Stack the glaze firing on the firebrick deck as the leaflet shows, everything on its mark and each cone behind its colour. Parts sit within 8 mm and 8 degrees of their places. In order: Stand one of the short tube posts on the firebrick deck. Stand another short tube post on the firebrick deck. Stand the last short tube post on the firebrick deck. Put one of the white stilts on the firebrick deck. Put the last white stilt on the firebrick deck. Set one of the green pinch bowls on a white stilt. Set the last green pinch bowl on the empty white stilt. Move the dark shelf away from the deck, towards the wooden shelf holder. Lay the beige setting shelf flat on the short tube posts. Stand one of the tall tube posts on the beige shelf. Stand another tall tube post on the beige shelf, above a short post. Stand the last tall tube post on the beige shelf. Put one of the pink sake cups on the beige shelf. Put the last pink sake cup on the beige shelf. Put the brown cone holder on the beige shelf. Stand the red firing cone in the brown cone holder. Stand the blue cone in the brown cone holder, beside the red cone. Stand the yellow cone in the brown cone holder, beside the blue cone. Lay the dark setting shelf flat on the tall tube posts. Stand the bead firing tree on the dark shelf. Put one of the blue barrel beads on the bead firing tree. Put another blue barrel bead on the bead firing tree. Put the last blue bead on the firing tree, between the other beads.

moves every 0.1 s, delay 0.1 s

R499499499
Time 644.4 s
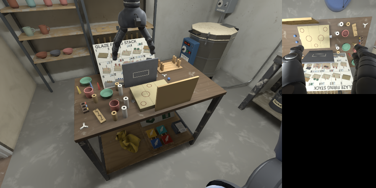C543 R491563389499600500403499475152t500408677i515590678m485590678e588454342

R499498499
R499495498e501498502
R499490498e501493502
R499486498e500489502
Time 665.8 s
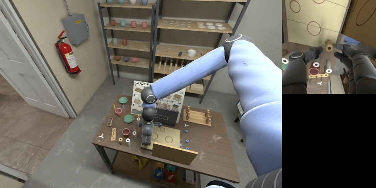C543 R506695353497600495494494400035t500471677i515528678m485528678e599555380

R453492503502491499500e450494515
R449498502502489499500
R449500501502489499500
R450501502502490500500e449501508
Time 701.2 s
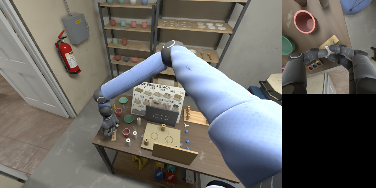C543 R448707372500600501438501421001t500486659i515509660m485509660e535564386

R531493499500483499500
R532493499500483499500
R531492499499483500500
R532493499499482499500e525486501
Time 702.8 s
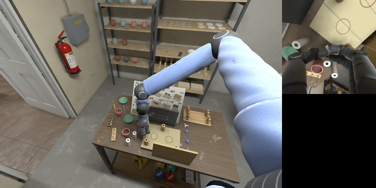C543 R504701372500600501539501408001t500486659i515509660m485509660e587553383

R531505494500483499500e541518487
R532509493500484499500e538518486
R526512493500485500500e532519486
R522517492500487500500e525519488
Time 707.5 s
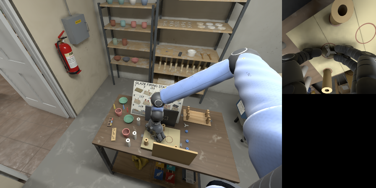C543 R523716368500600499569500428035t500467658i515525660m485525660e610568374

Rt500498501
Rt500499500
Rt500503500
Rt500504500
hold
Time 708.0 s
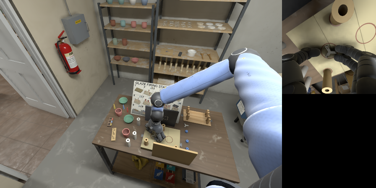C543 R523716368500600499569500428038t500465658i515526660m485526660e610568374

hold
Rt500502500
Rt500504499i500498499m500498499
Rt500506498i500496498m500496498
Rt500507498
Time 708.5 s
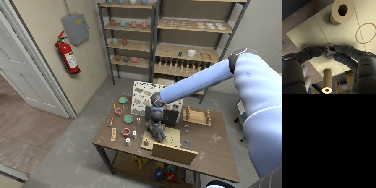C543 R523716368500600499569500428032t500470658i515525660m485525660e610568374

Rt500502501i500502501m500502501
hold
Rt500498502
hold
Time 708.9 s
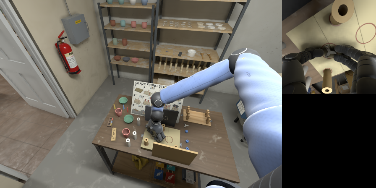C543 R523716368500600499569500428030t500473658i515526660m485526660e610568374

R500496499
R500488499
R504479499500499500500
R515473500500496500500
R527473500501493501500
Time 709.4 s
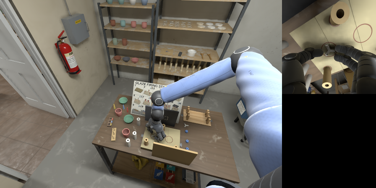C543 R524711367499600499570500428031t500473659i515526660m485526660e612565373

R538476500501490501500e542480477
R546480502500488500500e547481473
R547485505500487500500e548486470
R548490506500487501500
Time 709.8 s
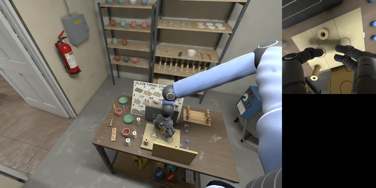C543 R539702368498600500579502439031t500473659i515526660m485526660e629556365

R547497508500488501500e549506460
R548502510501488500500e547517457
R549506511501488500500e541515459
R549506513501488500500e533508464
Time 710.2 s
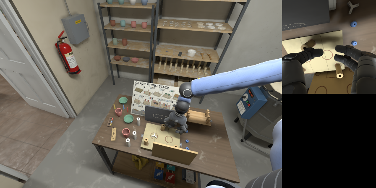C543 R559700372496600500589503455031t500473659i515526660m485526660e650557348

R547506514501488500500e527503469
R546507516501488500500e522499474
R542509521501489500500e515498482
R536510527501489500500
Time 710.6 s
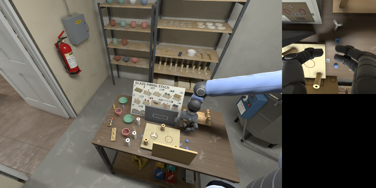C543 R580703379496600501596504473031t500473659i515526660m485526660e661559335

R521512531501491500500
R507514531501494500500
R499515521500496500500
R497514511
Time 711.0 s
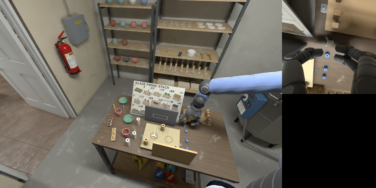C543 R590710392495600500599505486031t500473659i515526660m485526660e660560336

R497507503
hold
hold
hold
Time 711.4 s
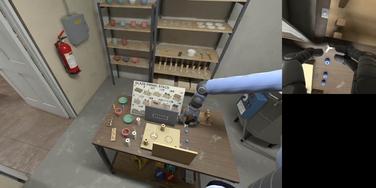C543 R590714395495600500599505487031t500473659i515526660m485526660e658562339

R499500499
R498505498501500499500
R496511497
R496515498
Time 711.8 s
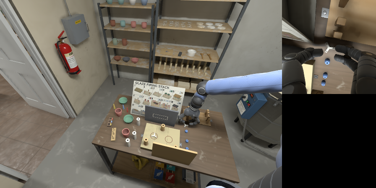C543 R590715395495600501599505487031t500473659i515526660m485526660e658562339

R498515498e491506509
R499512498e493505507
R498507499
R500503498
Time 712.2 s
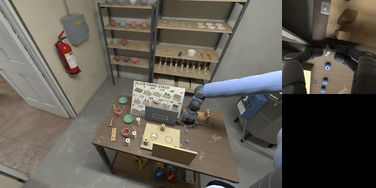C543 R589722395496600501599504487031t500473659i515526660m485526660e655564342

R500499499
hold
hold
R499499499
R499500499499500500500e499506500
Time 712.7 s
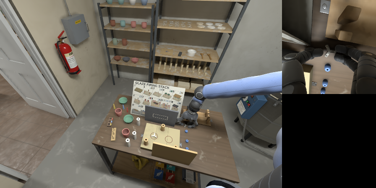C543 R589723395496600501599504487031t500473659i515526660m485526660e655565342

R499501498e500508499
R500501498e501508498
R500500499e501507498
R499498499i500500501e498500502
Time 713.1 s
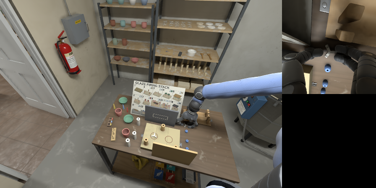C543 R589723394496600500599504487031t500473659i515526660m485526660e655567341

hold
hold
Rt500501500i500499500
hold
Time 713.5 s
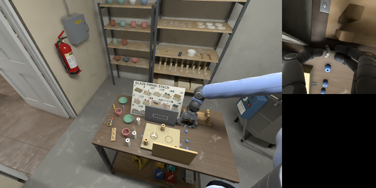C543 R589723394496600500599504487031t500472659i515526660m485526660e655567342

hold
Rt500505500i500495500m500495500
hold
Ri500495500m500495500
Rt500503500i500495500m500495500
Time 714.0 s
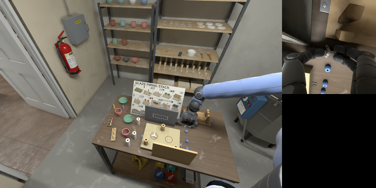C543 R589723394496600500599504487022t500477659i515522660m485522660e655567342

Rt500503500i500495500m500495500
Ri500495500m500495500
Rt500503500i500495500m500495500
Rt500504500i500495500m500495500
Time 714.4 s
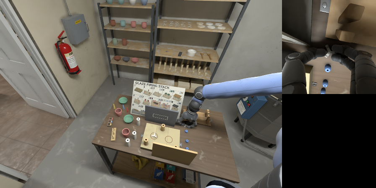C543 R589723394496600500599504487014t500480659i515516660m485517660e655567342

Rt500504500i500495500m500495500
Rt500504500i500495500m500495500
Rt500504500i500495500m500495500
Rt500505500i500495500m500495500
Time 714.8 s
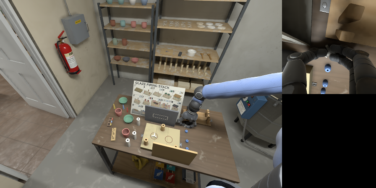C543 R589723394496600500599504487004t500484659i515511660m485511660e655567342

Rt500505500
Rt500501498i500498498m500499499
R500499499t500503496i500496497m500497497
Rt500504495i500495496m500496496
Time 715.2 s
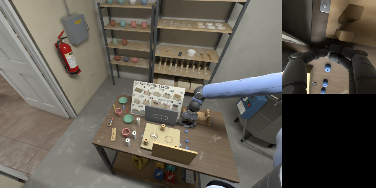C543 R589723395496600500599504487001t500486660i515509661m485509661e655567342

Rt500504497i500497498m500497498
Rm500498499
hold
hold
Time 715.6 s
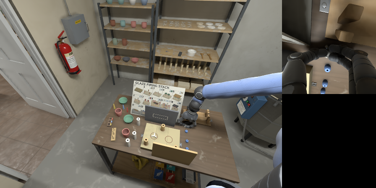C543 R589723394496600500599504487001t500485659i515509660m485509660e655567342

hold
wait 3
R500492499
R500484499
R499478498500506500500
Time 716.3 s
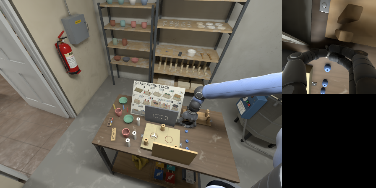C543 R589723394496600500599504487001t500485659i515509660m485509660e655566341

R497476496500513499500
R494481495499520499500
R491488493498525500500i500496498
R489494492499526500500t500505497i500495497m500497498
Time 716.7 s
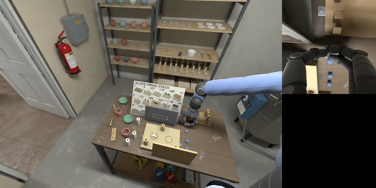C543 R588714394496600501595504470001t500485659i515509660m485509660e658564339

R489495490499527499500t500506497m500496498e499502501
R490495487499527499500e500501500
R491495485499528500500i500494497e502503497
R492496482499528500500e504504495
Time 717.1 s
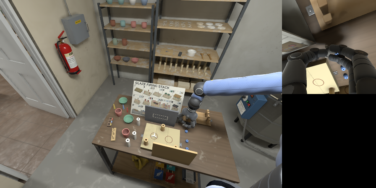C543 R584712390497600500576503435001t500485659i515509660m485509660e658565338

R492495481499527500500e504502495
R490495481499527500500
R488495482499527499500
R486496483499527499500
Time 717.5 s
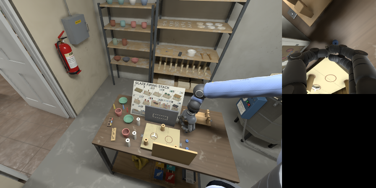C543 R580711382496600500543502410001t500485659i515509660m485509660e660565336

R484496484499527499500
R483495486499527499500e496503505
R482495487499527499500e494503507
R482495487499527499500e494503507
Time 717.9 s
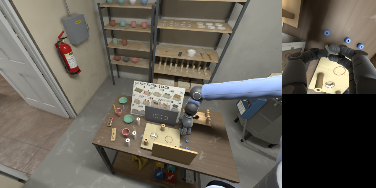C543 R574709376498600500503500400001t500485659i515509660m485509660e659567337

R482495488499528499500e494504507
R482495488500528499500e493505507
R482496488500528499500e494504507
R482495487499527499500e494504507
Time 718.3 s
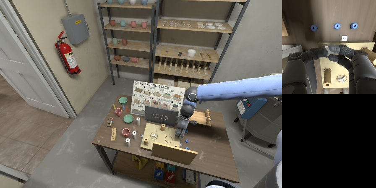C543 R567708371499600500462499407001t500485659i515509660m485509660e655569341

R482495488499527499500e492505508
R482496488500527499500e491506508
R482496488500527499500e491506508
R482496488500527499500e491506508
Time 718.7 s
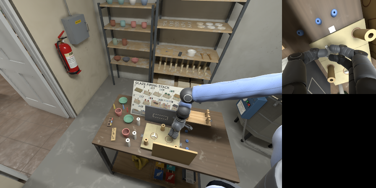C543 R559706366500600499428499430001t500485659i515509660m485509660e651571345

R482497488500527499500e490505509
R484502489500524499500
R486507490500520499500
R491513493500513500500
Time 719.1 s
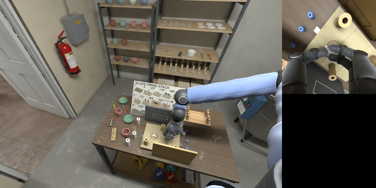C543 R552706361501600499407500463001t500485659i515509660m485509660e646573349

R495515496500507500500
R499510498
Rt500505498
Rt500504498i500495497m500497498
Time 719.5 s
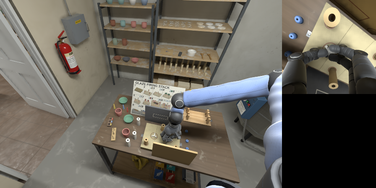C543 R550712360501600499403501476001t500485659i515509660m485509660e644577351

hold
R499499499
R497501499502500500500
R495502499503500500500
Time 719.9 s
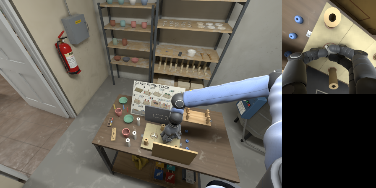C543 R550712360501600499403501475001t500485659i515509660m485509660e644577351

R496503499
R498504499501500500500
R499503499
R500501499
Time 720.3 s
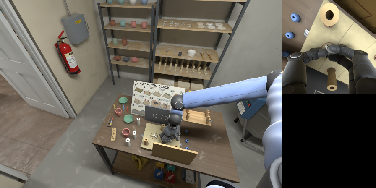C543 R549714360501600502403501476001t500485659i515509660m485509660e643579351

R500501499
R499501499
R499501499
hold
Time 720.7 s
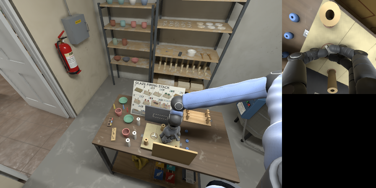C543 R549715360501600502403501476001t500485659i515509660m485509660e643580351

R499501499
R499501499
R499498499
Rt500505498m500497499
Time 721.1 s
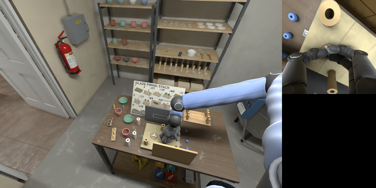C543 R549716360501600502403501476001t500485659i515509660m485509660e643580351

hold
hold
hold
hold
Rt500504498i500496498
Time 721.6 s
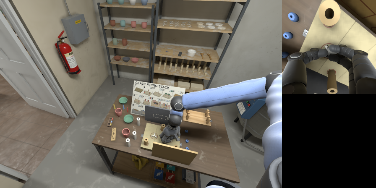C543 R549715360501600502403501476001t500485659i515509660m485509660e643580351

Rt500502499i500498499m500499499
Rt500499500i500501500m500501500
Rt500498500i500502500m500502500
Rt500496500i500504500m500504500
Rt500495500i500505500m500505500
Rt500489500i500513500m500513500
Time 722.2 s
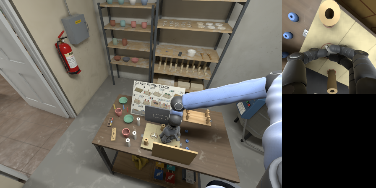C543 R549715360501600502403501476004t500484659i515511660m485511660e643580351

Rt500490501i500514500m500514500
Rt500493500
hold
Rt500499499
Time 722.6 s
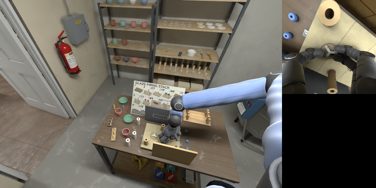C543 R549715360501600502403501476028t500473659i515524660m485524660e643580351

hold
hold
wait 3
R500490499
R500481499
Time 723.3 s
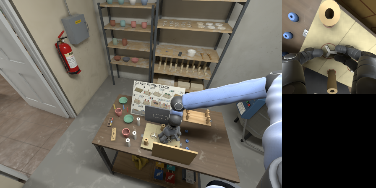C543 R549715360501600502403501476031t500472658i515526660m485526660e643580351

R499478499
R499481498
R499488498
R499495499
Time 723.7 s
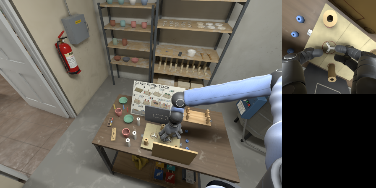C543 R549707360501600502403501475031t500472658i515526660m485526660e645576350

hold
hold
R499498499
Rt500493508i500508507m500508507
Rt500475518i500527517m500527517
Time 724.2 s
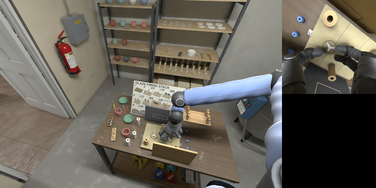C543 R549707360501600502403501476031t500472658i515526660m485526660e645576350

Rt500453520i500550519m500550519
Rt500450511i500555510m500555510
Rt500464502
Rt500478497i500519498m500519498
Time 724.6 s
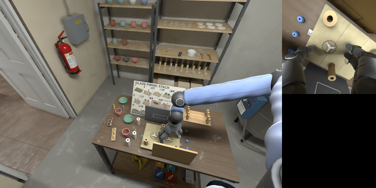C543 R549707360501600502403501476119t500430680i515572681m485572681e645576350

Ri500506499m500506499
hold
R498498500t500504500i500496500m500496500
R492496505500498500500t500512500i500488500m500488500
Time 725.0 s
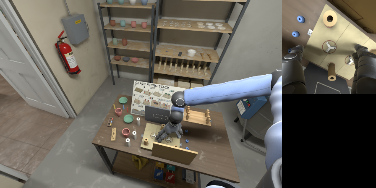C543 R549707360501600502403501475152t500408677i515591678m485591678e645576350

R484493512500496500500
R476491520500495500500t500510499i500490499m500490499e480497517
R471490525500494500500t500507499i500490499m500490499e473494522
R465490530500492500500t500506500i500489500m500489500e469496524
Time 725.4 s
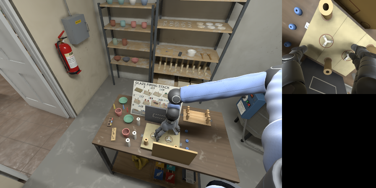C543 R543705366500600502404501471135t500420677i515578679m485578678e639575355

R461489533500491500500t500506500i500489500m500488500
R458489530500492500500t500507500i500488500m500488500
R455489525500492500500t500507500i500489500m500489500
R451490519500492500500t500507500i500496500m500495500
